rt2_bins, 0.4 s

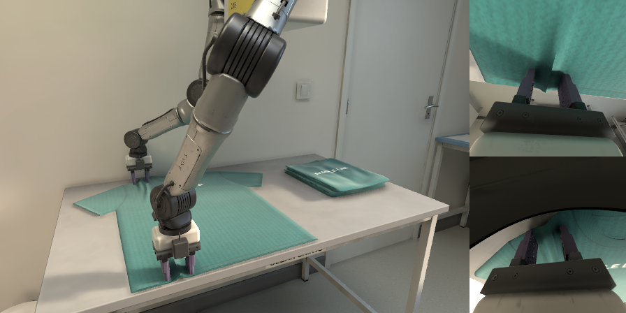R 370 -372 14, 0 0 -100, -100 0 0, 41. L 370 250 15, 0 0 -100, -100 0 0, 43. Base. Camera 491 831 449, -40 -87 -28, -91 41 0

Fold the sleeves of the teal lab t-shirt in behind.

0 128 128 128 128 128 128 143 128 128 128 128 127 128 153 128 128 128
